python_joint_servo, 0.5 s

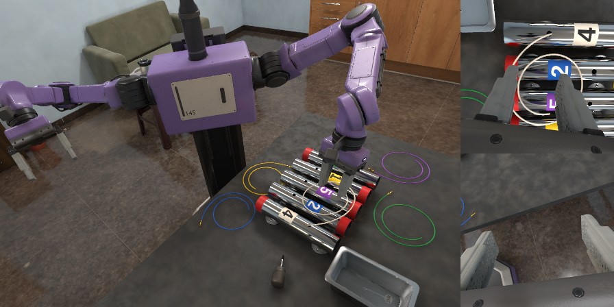R joints 100 111 109 123 93 86 -44, 410 -394 309, 58 40 -70, 57 -82 0, 94. L joints 149 55 29 103 103 77 -51, 515 302 188, 13 -19 -97, -82 -57 0, 43. Torso joints 694. Base. Camera 970 81 737, -76 -3 -65, 8 99 -13
right.servo_j([1.741, 1.934, 1.907, 2.153, 1.622, 1.505, -0.769])
right.gripper.move(0.094)
left.servo_j([2.599, 0.960, 0.513, 1.802, 1.793, 1.351, -0.892])
left.gripper.move(0.043)
torso.move(0.694)
base.move(0.000, 0.000, 0.000)

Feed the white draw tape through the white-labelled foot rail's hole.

right.servo_j([1.742, 1.933, 1.910, 2.152, 1.622, 1.508, -0.769])
left.servo_j([2.440, 0.909, 0.433, 1.698, 1.766, 1.249, -0.879])
left.gripper.move(0.026)
torso.move(0.693)
